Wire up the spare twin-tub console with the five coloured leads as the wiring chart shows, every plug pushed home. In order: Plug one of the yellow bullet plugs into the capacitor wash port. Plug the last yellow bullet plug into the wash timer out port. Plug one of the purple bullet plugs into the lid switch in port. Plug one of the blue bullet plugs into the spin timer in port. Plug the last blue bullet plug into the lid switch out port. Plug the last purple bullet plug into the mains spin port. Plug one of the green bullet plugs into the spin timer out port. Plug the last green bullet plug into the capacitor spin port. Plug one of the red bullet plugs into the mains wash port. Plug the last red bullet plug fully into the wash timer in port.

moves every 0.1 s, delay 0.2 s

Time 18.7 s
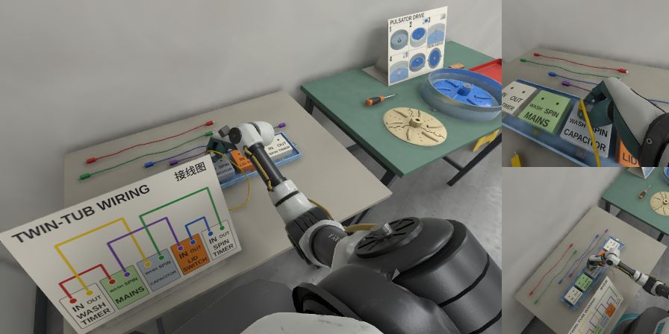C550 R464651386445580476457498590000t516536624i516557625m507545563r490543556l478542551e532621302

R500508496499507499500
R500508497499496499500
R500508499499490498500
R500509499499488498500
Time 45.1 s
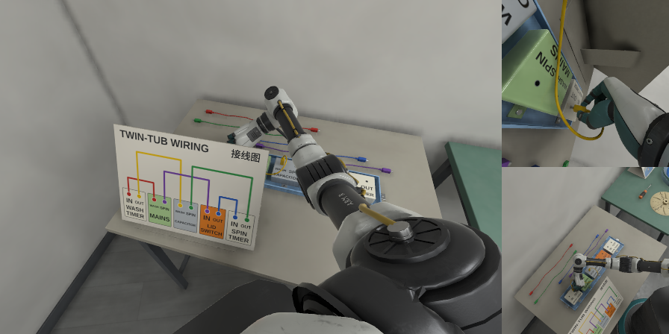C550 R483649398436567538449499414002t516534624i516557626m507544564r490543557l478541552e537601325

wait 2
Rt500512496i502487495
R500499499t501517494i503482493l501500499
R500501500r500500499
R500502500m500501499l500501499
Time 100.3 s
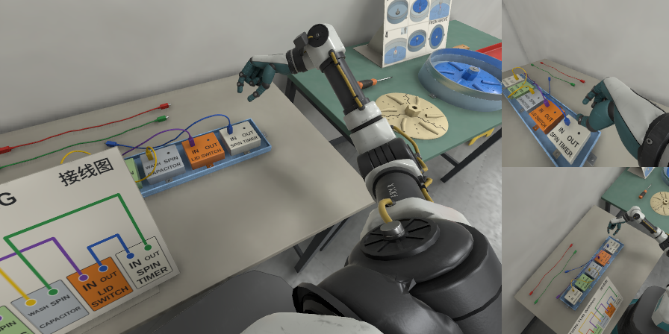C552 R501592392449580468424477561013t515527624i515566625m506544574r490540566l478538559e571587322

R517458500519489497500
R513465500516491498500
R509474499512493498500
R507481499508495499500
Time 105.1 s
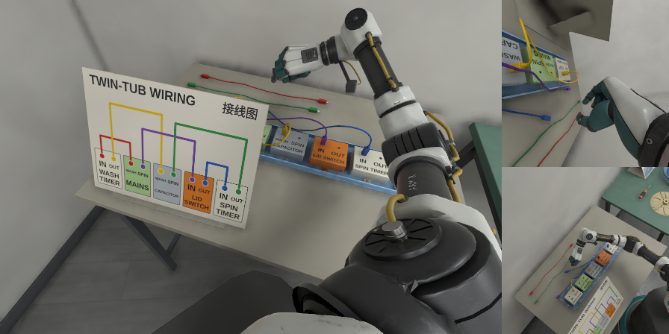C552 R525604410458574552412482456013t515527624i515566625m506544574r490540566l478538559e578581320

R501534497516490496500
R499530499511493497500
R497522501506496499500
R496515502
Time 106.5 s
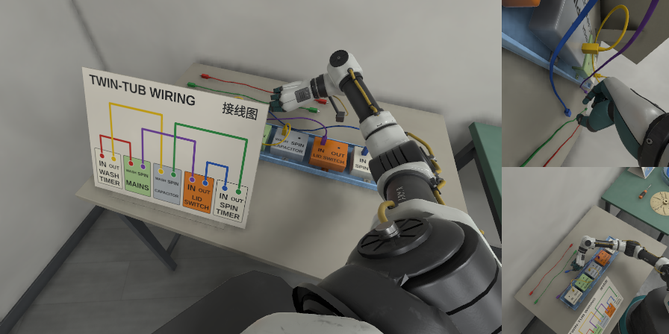C552 R524623411452561563420500440013t515527624i515566625m506544574r490540566l478538559e573589319

R489514513
R490514510
R492512507
R495509504
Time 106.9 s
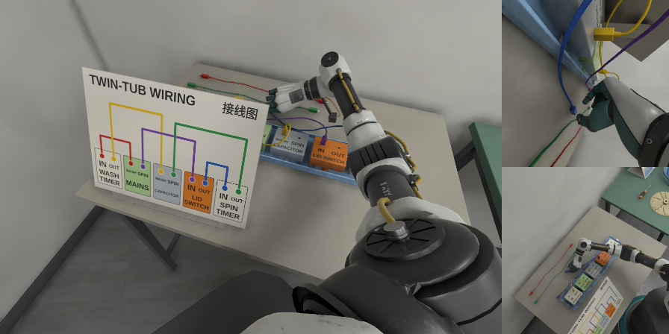C552 R520630417452561563420499440013t515527624i515566625m506544574r490540566l478538559e561590324

R497506502
R498502500
hold
hold
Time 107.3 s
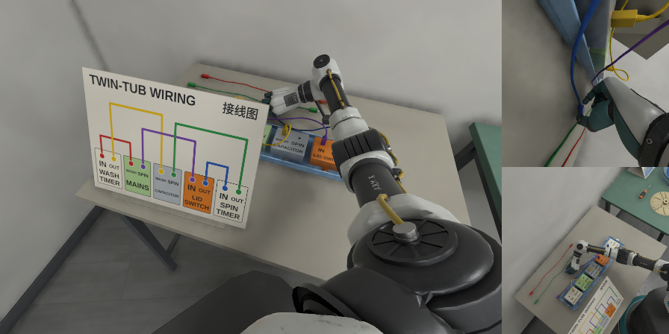C552 R518634419452561563420499440013t515527624i515566625m506544574r490540566l478538559e556589327

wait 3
R500497497
hold
R500497497
hold
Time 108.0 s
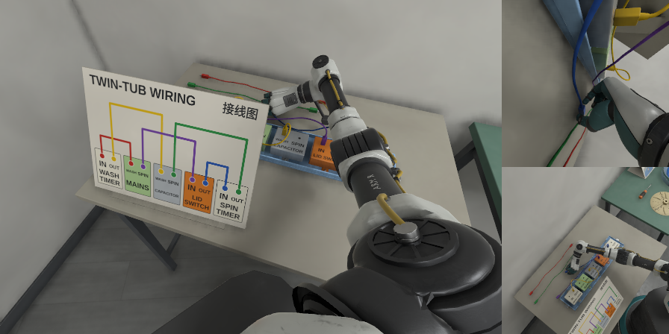C552 R518634419452562563420500440013t515527624i515566625m506544574r490540566l478538559e556589327

hold
Rt500505500i500497500
hold
Rt500505500
Rt500504500i500497500
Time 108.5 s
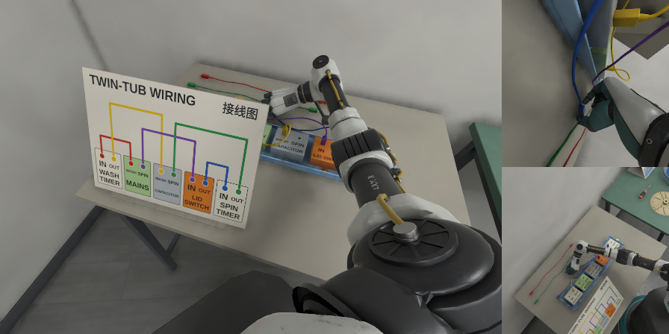C552 R518634419452561563420500440010t515530624i515565625m506544574r490540566l478538559e556589327

Rt500504500
Rt500504500i500497500
Rt500504500i500497500
Rt500499500i500498500
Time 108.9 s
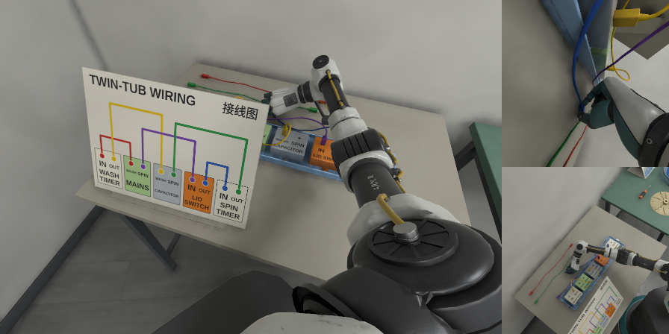C552 R518634419452561563420500440003t515535624i515562625m506544574r490540566l478538559e556589327

Rt501503499i501497499
Rt501508497i501493497m500500497r500500497l501501498
Rt501513496i501490497
Rm500500497r500500497l501501497
Rt501511496m500500497r500500497
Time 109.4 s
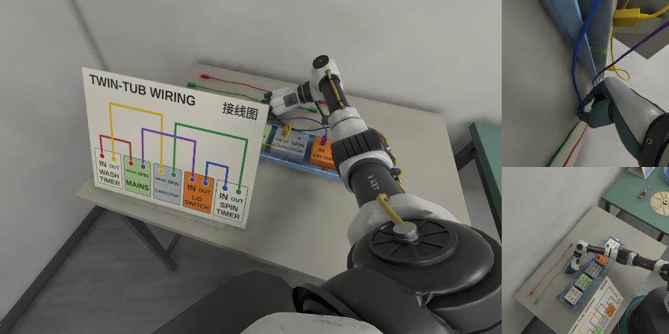C552 R518634419452561563420500440000t515537624i516560625m506544572r490540564l479539558e556589327

Rt501510497i502490497m500500497r500500497l500500498
Ri502489496m500500497r500500497l500500498
R500496498m500500497r500500497l500500498
R500487498
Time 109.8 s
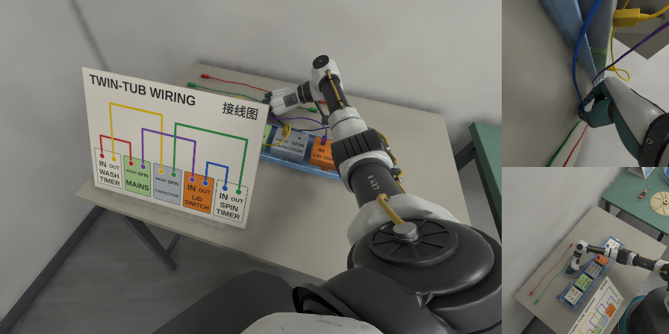C552 R518634419452561563420500440000t515537624i516560625m507544569r490540561l479540555e556589327

R502476499498502501500i501490497m500500497r500501497l500501498
R508469501493506503500
R514467503488510505500m500500497l500501498
R519469504483514508500
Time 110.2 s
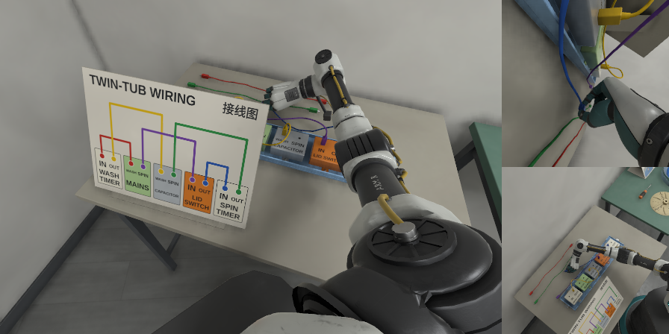C552 R519627420454563562418495443000t515537624i516560625m507544565r490541557l478541552e559588327

R523473502479515510500m500501498r499501499l500501499
R530478495476515510500
R536482487475514508500
R542488476474511505500r500502499
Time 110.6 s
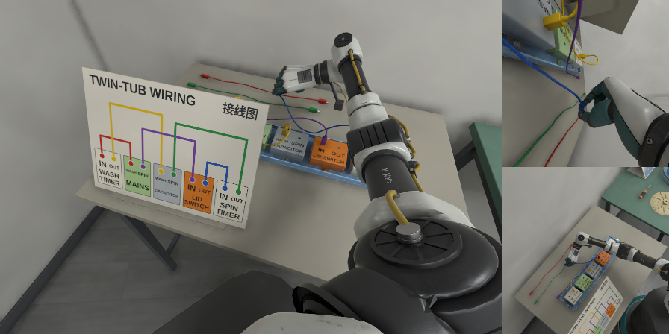C552 R530616420456574551411471466001t515537624i516560625m507545563r490542556l478542551e565581328

R544490466473508503500
R542492460472505500500
R537493459472504498500
R531493462471506497500
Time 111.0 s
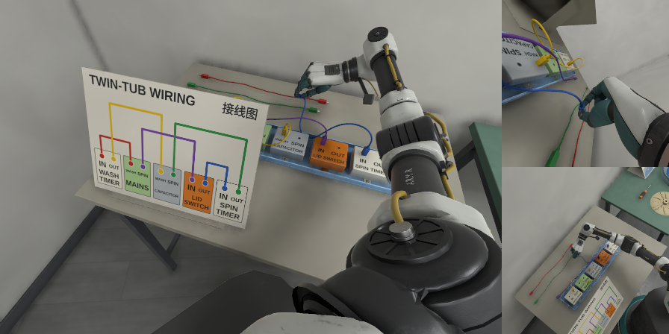C552 R547613408458587524409459492001t515537624i516560625m507545563r490543555l478542551e578577322

R527493466470508497500
R524493470470509497500
R523495472472510496500
R521495472472511494500
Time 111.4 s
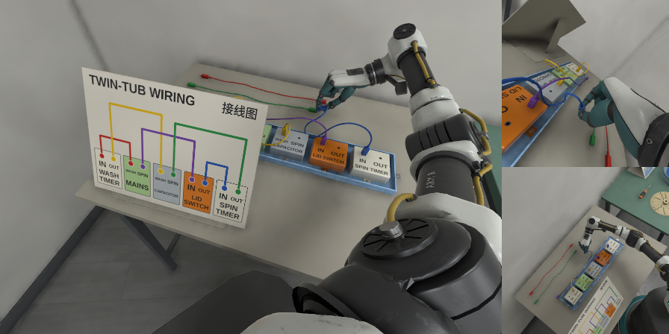C552 R560611393462592490408464519001t515537624i516560625m507545563r490543555l478542551e586572318

R521495472473511493500
R518497474476511493500
R514500476479509493500
R507505479483507494500
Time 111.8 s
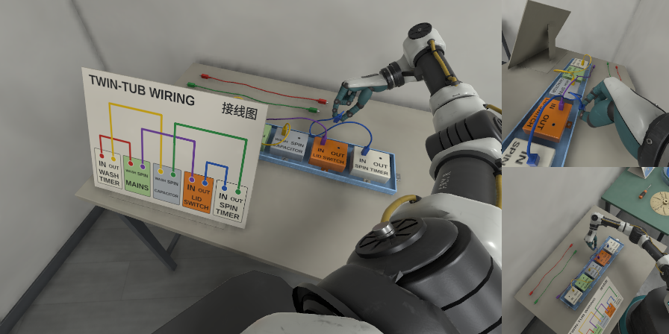C552 R569610381466585461411485544001t515537624i516560625m507545563r490543555l478542551e592567314

R502511482488505495500
R499513486494503497500
R498510490498501499500
R498505494
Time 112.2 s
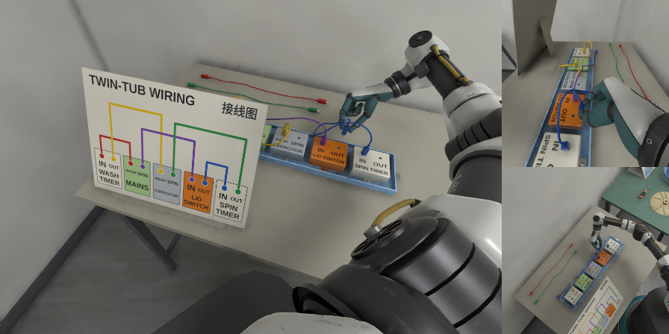C552 R571615374468579448415500552001t515537624i516560625m507545563r490543555l478542551e596563311

R498501497
hold
hold
hold
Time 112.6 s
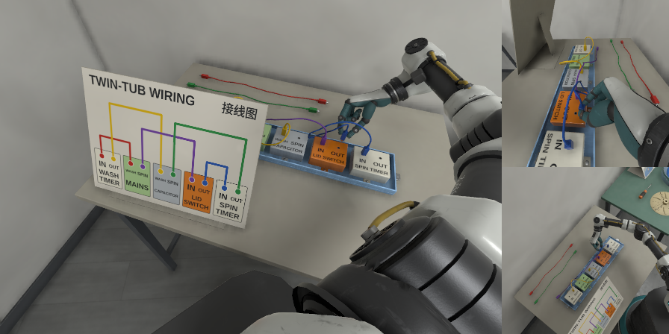C552 R571617373468579448415500552001t515537624i516560625m507545563r490543555l478542551e596563311

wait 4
R497499493500500499500t503514495i503486495
R494500489t503515495
R494500486500500498500t503516494i503484494
R494501487500500498500
R495501491
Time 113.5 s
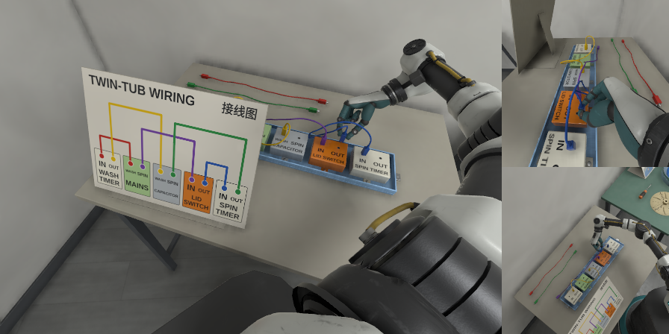C552 R569617371469579447415501552000t516537624i517560625m507545563r490543555l478542551e598556309

R497501495
R499501497
R499502497
R499502497
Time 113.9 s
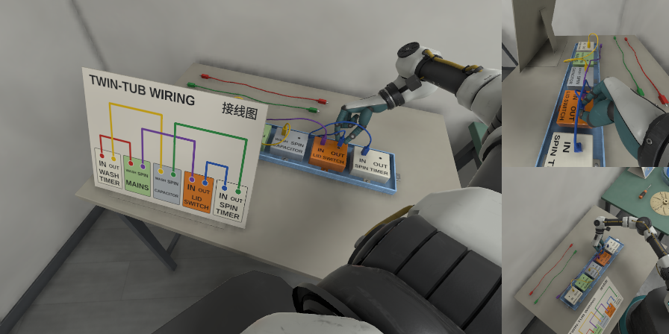C552 R568619369470579447415502552000t516538624i517560625m507545563r490543555l478542551e598551310

R499501497
hold
hold
hold
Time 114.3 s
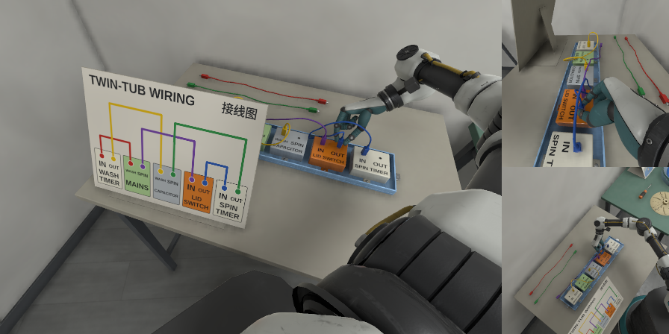C552 R568620369470579447415502552000t516538624i517560625m507545563r490543555l478542551e599554310

R500500497t502524490i503475489m500500501r500500501
R501500496t504533483i506467482
R501501496t504534482i505466481
R501502497499500500500
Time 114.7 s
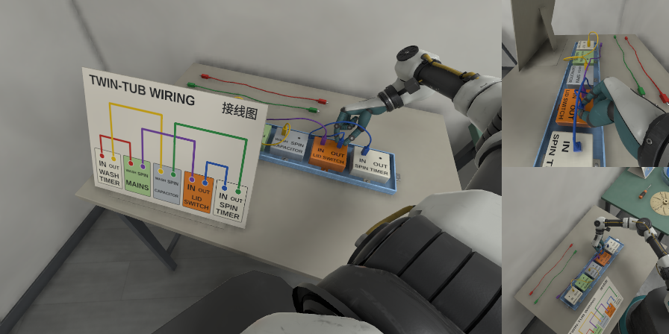C552 R569620369470579447415502552000t516538624i517559625m507545563r490543556l478542551e599554310

R500503497m500500499r500500499
R500504496500500500500
R501504496
R501505496
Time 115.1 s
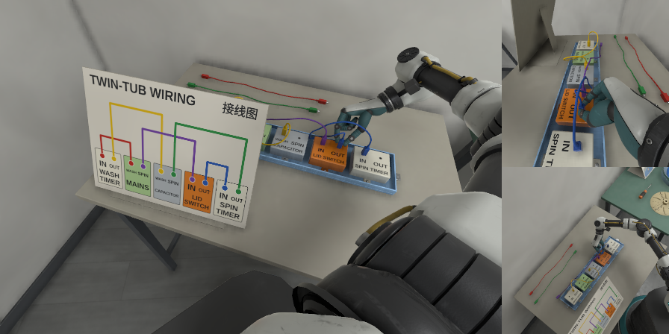C552 R569621369469579447415502552000t516539623i517560625m507545563r490543556l478542551e599556309

R500505497500495500500
R500504497500490499500
R499504497500488499500
R499504497499490499500
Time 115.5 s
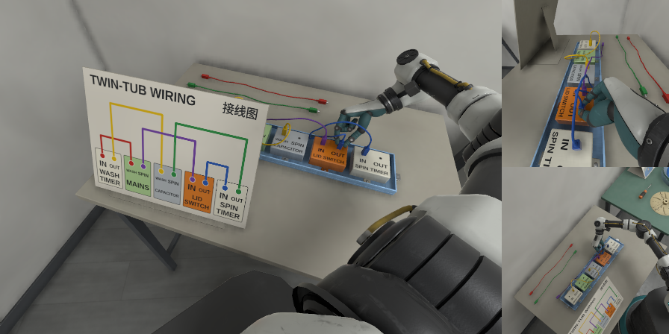C552 R569622369472579445411501546000t516539623i517560625m507545562r490543556l478542551e597564310

R500504496499497499500
R501504495500505499500
R502504494500510499500
R502505495500511499500
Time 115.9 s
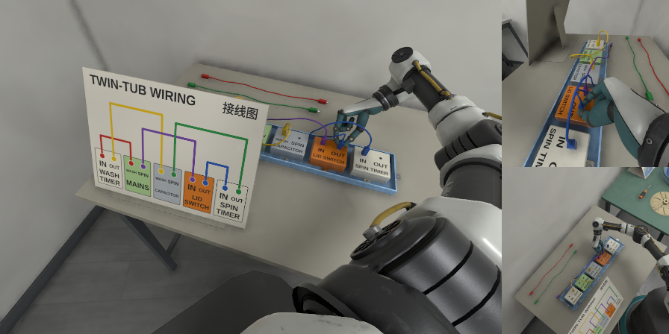C552 R569622369475579444410501543000t517538624i517559625m507545562r490543556l478542551e596567310

R501505495499508499500
R501505496
hold
hold
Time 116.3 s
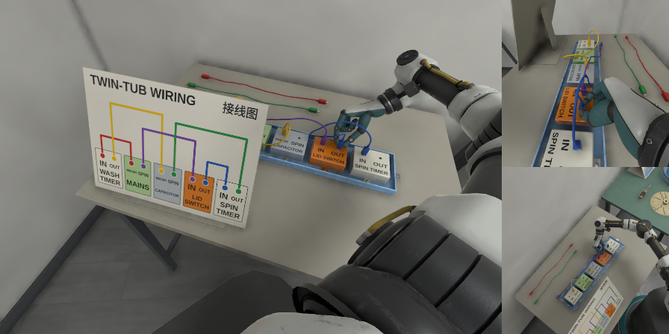C552 R569622369469579447415502552000t516539623i517560625m507545562r490543556l478542551e599559309

R500501496
R500498496
R499496497
R499495497t506532483i506466481
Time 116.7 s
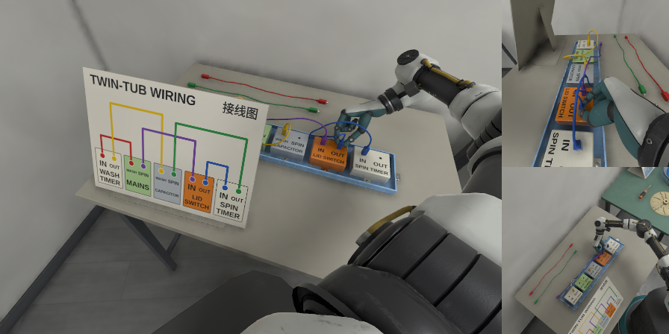C552 R569622369469579447415502552000t515539623i517560625m507545562r490543556l478542551e599557309

hold
hold
R500496497t505525489i505473488
R500497497t502509497i502490497
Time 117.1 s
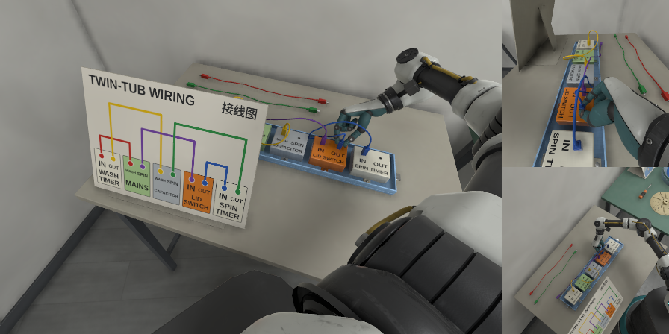C552 R569621368469579446415502552000t514539623i516560625m507545562r490543556l478542551e599556309

R500498497t500499500i500501500
Rt500497500i500503500
hold
hold
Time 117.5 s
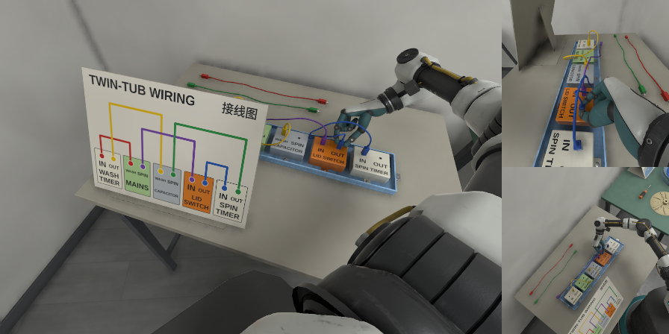C552 R569621368469579446415502552003t514536624i516563625m507545562r490543556l478542551e599556309

R503495502501500500500t500492500i500505500m500500502r500499501l500499501
R506491507t501490501i500508500m500499506r500499502
R506483511500501498500i500508500r500498506l501498505
R503473513497502496500i500501500m499500506r500499504l501499503
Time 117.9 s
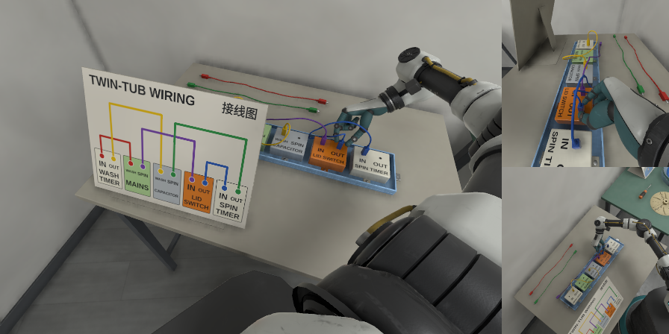C552 R571620370469579447415502552012t514529624i516568625m507545565r490542557l478541552e598560309

R498456513494505492500i499498500m499500506r500499506l501499505
R492443510492508489500r500499505l500499504
R484439505492511485500m500499503r500499503l500500504
R475444503493514483500i500499500m500500502r500500502
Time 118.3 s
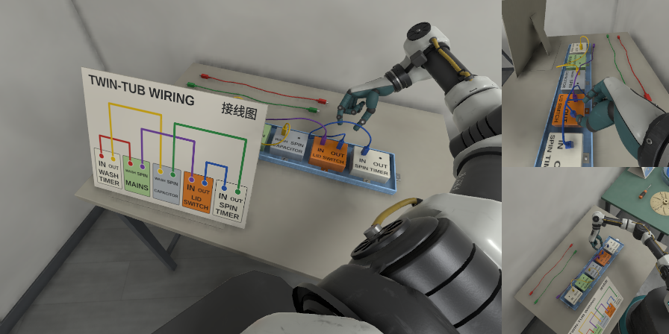C552 R571604376474578443419515557017t515525625i515570625m506544572r490540564l479539557e596559312

R462458505496516484500
R450472510501517486500
R442486515507518490500
R439494517511518493500
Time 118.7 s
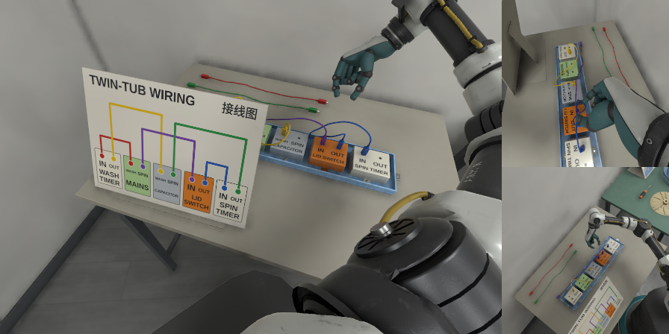C552 R556586380480580444439535572016t515525625i515569625m506544574r490540566l478539559e595557313

R438499514514519494500
R439501510516521495500
R446504503517522497500
R456507498516521499500
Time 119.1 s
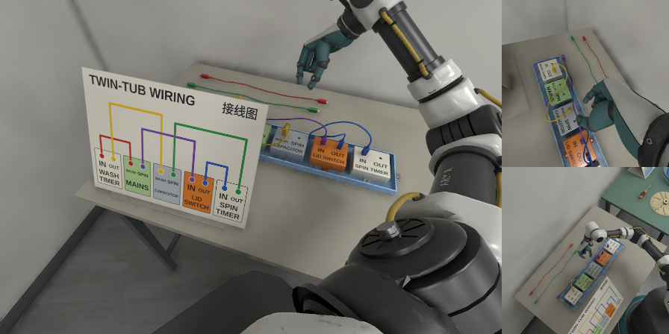C552 R531585387476591467465524591016t515525625i515569625m506544574r490540566l478540560e588571317

R469509496513517501500
R479510497510513502500
R487509498508508501500
R492507498506505501500
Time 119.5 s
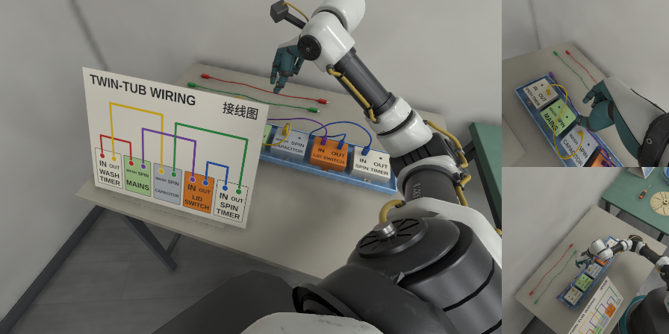C552 R516589388470595492490505599016t515525625i515569625m506544574r490540566l478540560e581585316

R496503498
R498500498501501500500
hold
hold
